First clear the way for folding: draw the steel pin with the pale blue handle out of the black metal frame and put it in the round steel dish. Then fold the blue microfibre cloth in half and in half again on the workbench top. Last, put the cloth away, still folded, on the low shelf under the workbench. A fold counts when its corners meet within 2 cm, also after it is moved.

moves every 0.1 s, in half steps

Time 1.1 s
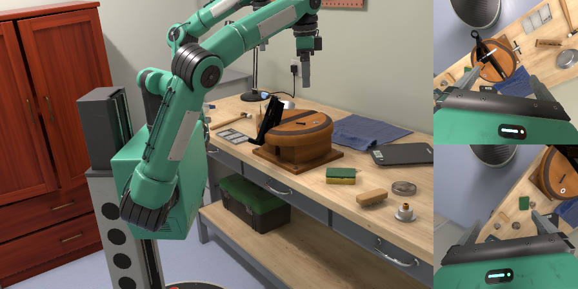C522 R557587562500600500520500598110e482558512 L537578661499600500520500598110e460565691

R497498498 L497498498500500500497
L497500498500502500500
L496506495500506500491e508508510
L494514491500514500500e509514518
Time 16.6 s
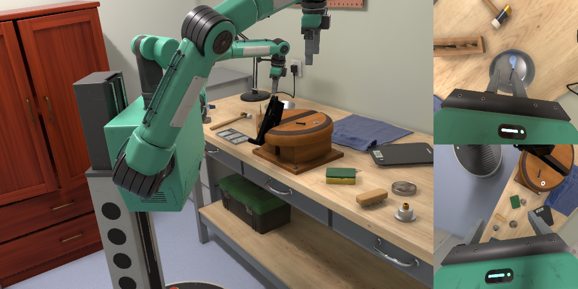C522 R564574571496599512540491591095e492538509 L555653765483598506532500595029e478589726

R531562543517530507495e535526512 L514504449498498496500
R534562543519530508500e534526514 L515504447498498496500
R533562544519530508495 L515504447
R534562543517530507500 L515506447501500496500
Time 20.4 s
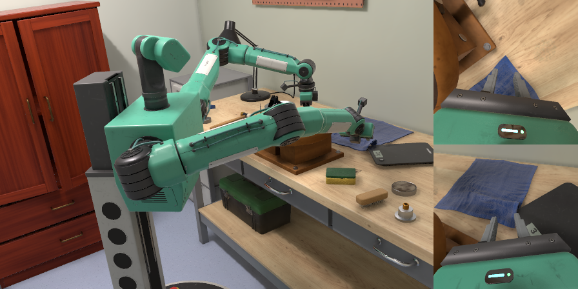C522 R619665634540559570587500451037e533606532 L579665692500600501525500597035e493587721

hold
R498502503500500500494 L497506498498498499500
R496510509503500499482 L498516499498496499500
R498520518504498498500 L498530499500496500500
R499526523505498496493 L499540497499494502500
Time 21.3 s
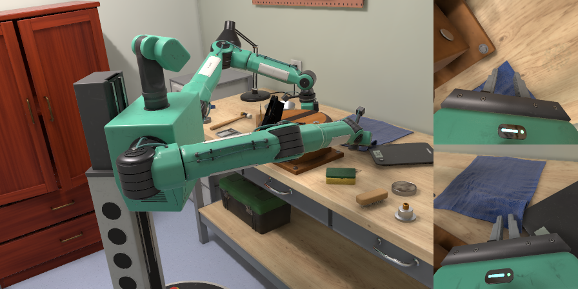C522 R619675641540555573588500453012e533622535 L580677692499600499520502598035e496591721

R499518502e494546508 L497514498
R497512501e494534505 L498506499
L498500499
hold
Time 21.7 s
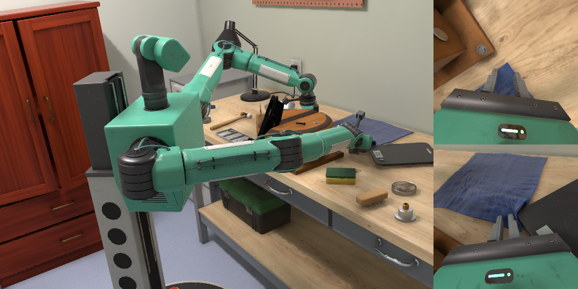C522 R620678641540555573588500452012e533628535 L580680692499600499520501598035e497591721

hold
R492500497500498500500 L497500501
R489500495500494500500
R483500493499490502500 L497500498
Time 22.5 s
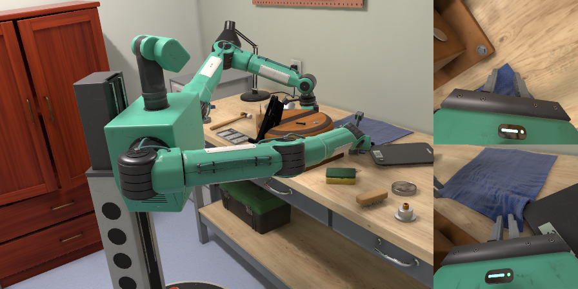C522 R615678639531556577593499463012e534630530 L580680692499600499520501598035e497591721

R478498490499484502500
R482498490499488502500
R487500491497492501500
hold
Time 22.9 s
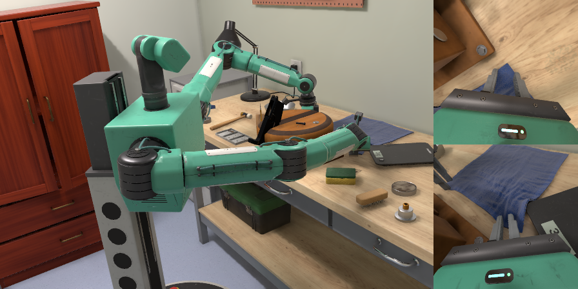C522 R613678637524557579596500471012e535631528 L580680692499600499520501598035e497591721

R494498498499498502500
hold
hold
R497492498
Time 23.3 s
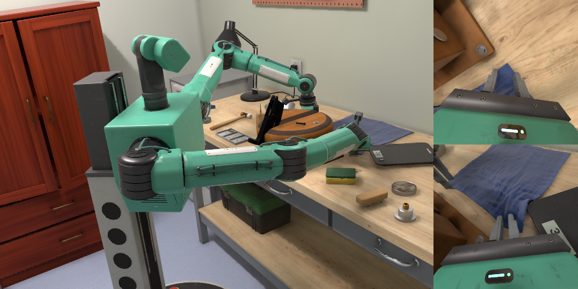C522 R612678637523557578596500472012e534631528 L580680692499600499520501598035e497591721

R498486496500500500506
R499478494
R502474494498500499512
R504474491498498499500
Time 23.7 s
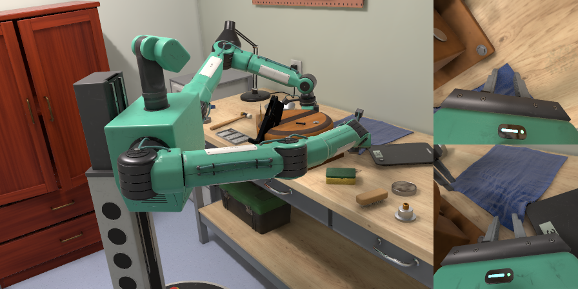C522 R613674636523558578596500471030e535628527 L580680692499600499520501598035e497591721

R505478489497496501506
R505484489
R503488492
hold
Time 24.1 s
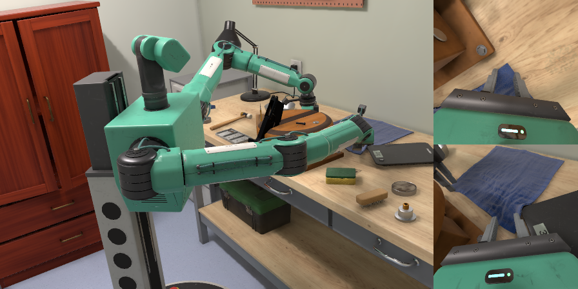C522 R614671635522559578596500473036e535627528 L580680692499600499520501598035e497591721

R499496497
hold
hold
R498502496500498500500
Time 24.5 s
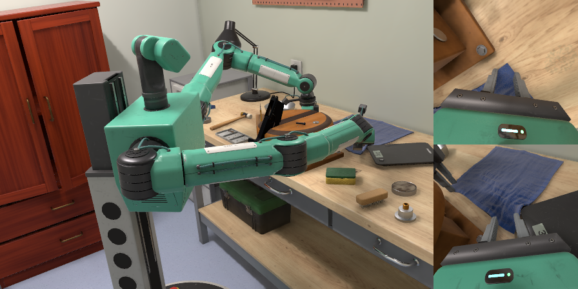C522 R615671635522559578596500473036e535627528 L580680692499600499520501598035e497591721

R501510496500496500497
R502516497500494500500 L498500499
R502520497500492500500
R499518497
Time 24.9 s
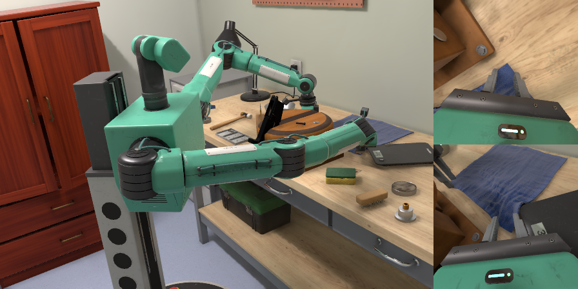C522 R616675634518559579597500477033e534631532 L580680692499600499520501598035e498591721

R498518499
R498512499
R497506498
R497502498
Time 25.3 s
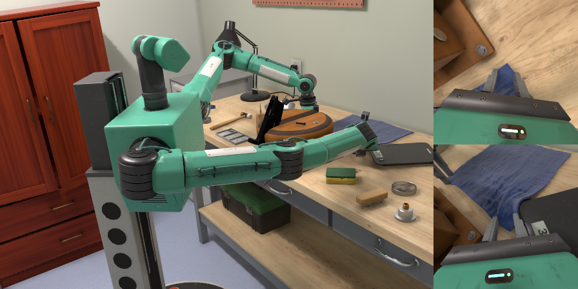C522 R616678634518559579598500478033e533633533 L580680692499600499520501598035e498591721

hold
hold
R497498498500500500490 L496500499500500500490
L496500499500500500490
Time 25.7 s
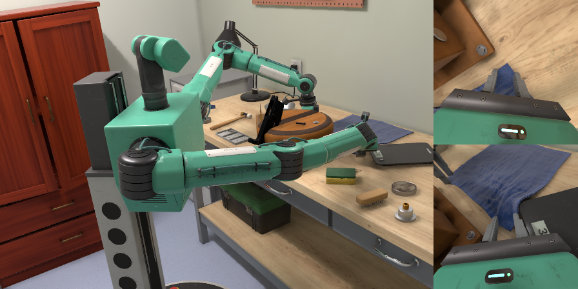C522 R616678634518559579598500478024e533633533 L580680692499600499520501598035e497591721

L498500499500500500490
L498500499
hold
R496498499500500500491 L498500499500500500490
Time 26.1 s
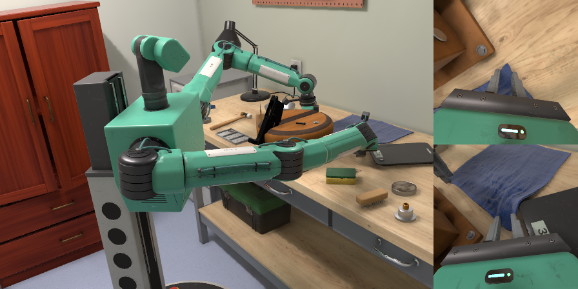C522 R616678634518559579598500478014e533633533 L580680692499600499520501598016e498591721

L498500499500500500490
L497500501500500500503
R497498498
hold
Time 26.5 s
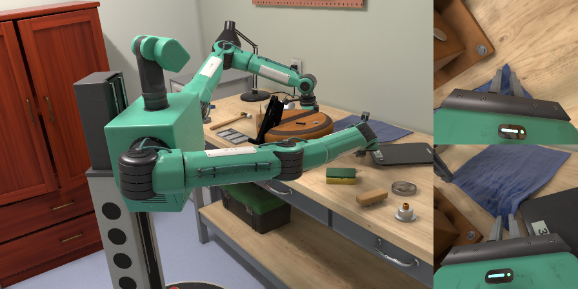C522 R616678634518559579598500478014e533633533 L580680692499600499520501598018e498591721

R497498498500500500495 L496500499500500500491
hold
hold
hold
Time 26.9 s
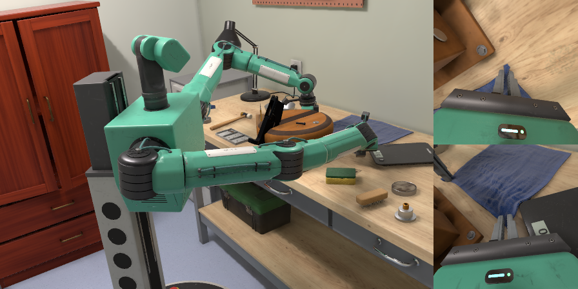C522 R616678634518559579598500478008e533633533 L580680692499600498520502598008e497592721

R497498498500500500495 L497500501500500500495
hold
hold
hold
R497490498501500498500 L497492501
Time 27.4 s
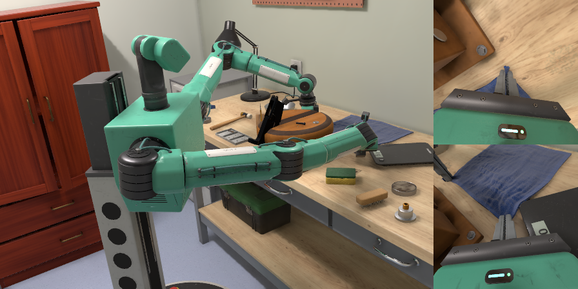C522 R616678634517559579598500478003e533633533 L580680692499600498520502598004e497592721

R496480499 L498482503501500498500
R496464502501502498500 L498464506
R496448502504504498500 L498446506501498496500
R495436504506504499500 L499432509501498496500
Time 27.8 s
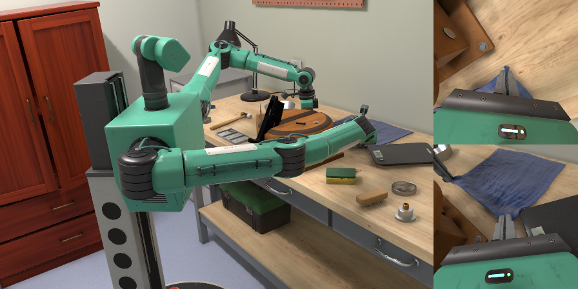C522 R616670635519557580597500477003e534630531 L580672693502600498520501598004e494591722

R495430504506504499500 L498426511501500496500
R494424505506504499500 L498422511501500496500
R492424504504506498500 L496422509502500494500
R487422501 L493418507502500494500e481474496
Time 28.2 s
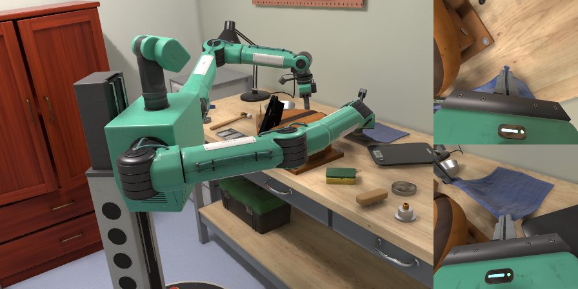C522 R615654637523554581596500473003e535621527 L580656696506600499520500598004e489588723

R483418500500504500500 L488418504502500494500
R480414498499504502500 L484414501502500494500
R479414495 L482414502502500494500
R477414494497502501500 L483414500502500494500
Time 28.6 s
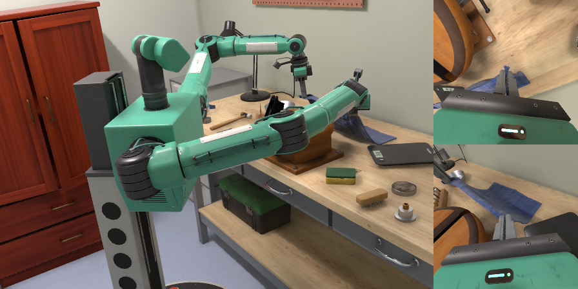C522 R611636637524555580596500471003e535609524 L578638696511599499520498598004e483584723

R476414496497504501500e488434496 L483414500503500492500
R476412496497504501500 L483412500503500492500
R477412494497504501500 L481412499502498494500
R476414496496504502500 L483414500502498494500e483466486
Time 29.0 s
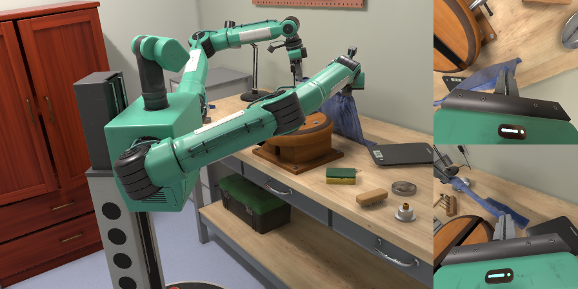C522 R606618636526557578595500469003e532594522 L575619696516599501519496598004e477578722

R477416494 L483416500503500492500
R479424495497502501500 L483424500
R482434495 L487434501502500494500
R485452497498502499500 L491452499
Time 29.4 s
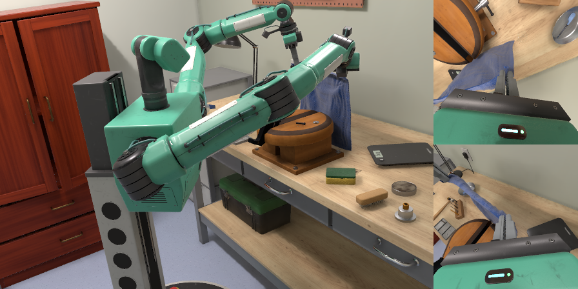C522 R603603636526558577595500468003e528584523 L572604697520598502519494598004e473573719

R491470496 L493470500
R495486497 L496484499
hold
hold
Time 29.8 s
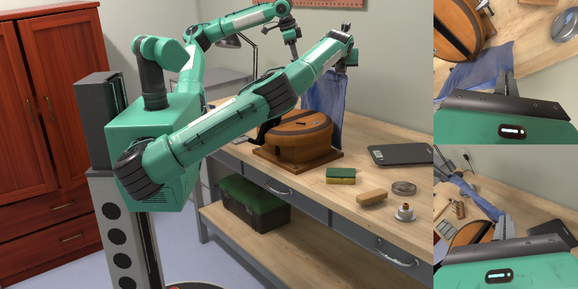C522 R602600636527559577594500467003e527582523 L572602697520598502519494598004e473571718

hold
L496498499501500498500
hold
hold
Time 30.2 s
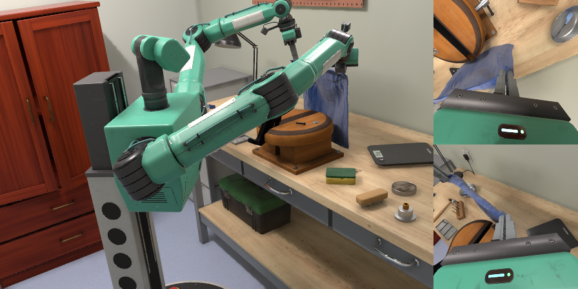C522 R602600636527559577594500467003e527582523 L572602697521598502519494598004e473572719

hold
hold
hold
R497496498
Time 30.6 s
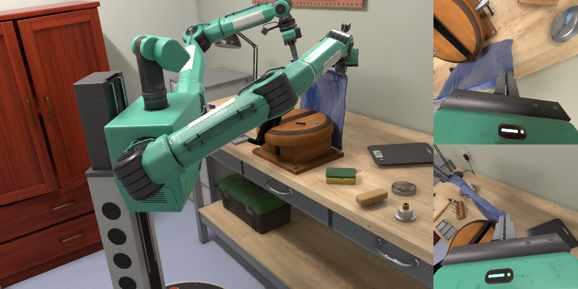C522 R602600636527558577594500467003e527582523 L572602697521598502519494598004e473572719

hold
hold
hold
hold
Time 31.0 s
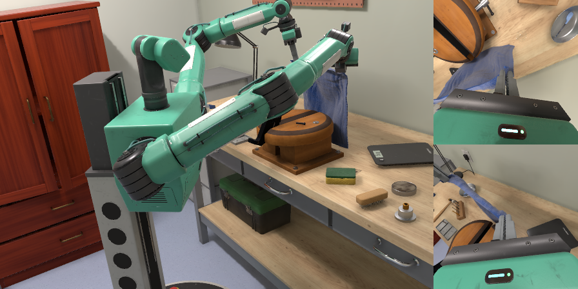C522 R602600636527559577594500467003e527582523 L572602697521598502519494598004e473572719

hold
hold
hold
hold
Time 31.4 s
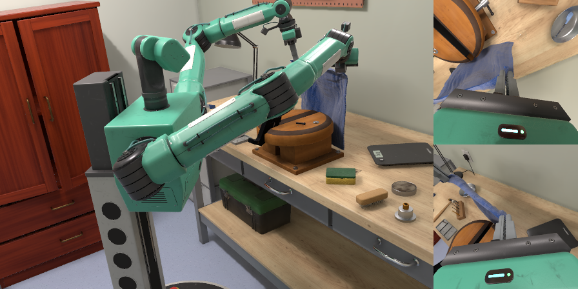C522 R602600636527559577594500467003e527582523 L572602697521598502519494598004e473572719

hold
hold
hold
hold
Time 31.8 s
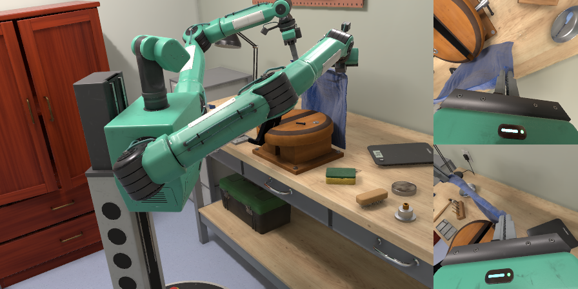C522 R602600636527559577594500467003e527582523 L572602697521598502519494598004e473572719

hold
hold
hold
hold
